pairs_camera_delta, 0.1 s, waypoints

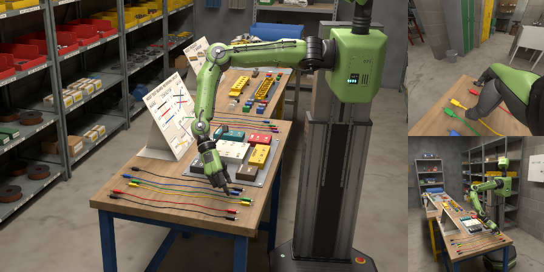R 83 173 1622, 48 82 30, -12 40 -91, 44, tips 15 6 124, 15 87 125, 6 44 74, -10 40 66. Base. Camera 1676, 1 -92 -40

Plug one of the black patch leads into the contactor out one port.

position x=+2 y=-4 z=+11 rotation rx=-0.1 ry=+1.6 rz=-3.9 grip=-6 thumb thumb_x=+0 thumb_y=+9 thumb_z=+0 index index_x=+0 index_y=-9 index_z=+0 middle middle_x=+0 middle_y=+0 middle_z=-3 ring ring_x=+0 ring_y=+0 ring_z=-2 | base forward=+0 left=+0 turn_left=+0.0
